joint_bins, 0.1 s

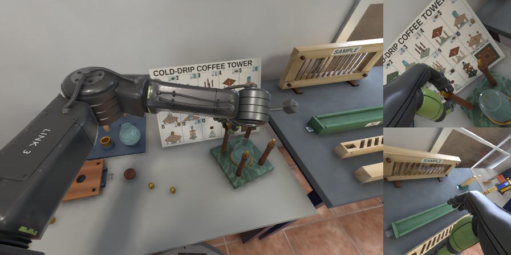R joints 93 64 -55 79 -127 101 -139, 521 -523 1091, -1 0 -100, 76 -64 0, 96, tips 15 -12 123, 21 106 124, 4 106 125, -13 107 122, -28 104 102. L joints 90 -2 -94 92 51 -95 102, 468 -110 886, 4 0 -100, -99 -13 -4, 12, tips 15 -34 123, 23 -61 125, 6 -61 124, -10 -43 56, -22 -42 51. Torso joints 341. Base. Camera 101 -2 1307, 66 2 -75, 2 -100 0

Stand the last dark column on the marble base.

132 123 133 123 124 134 123 255 128 128 128 128 128 128 128 128 128 128 128 128 128 128 128 130 128 132 129 130 125 126 1 128 128 128 128 128 128 128 128 128 128 128 128 128 128 128 118 128 128 128
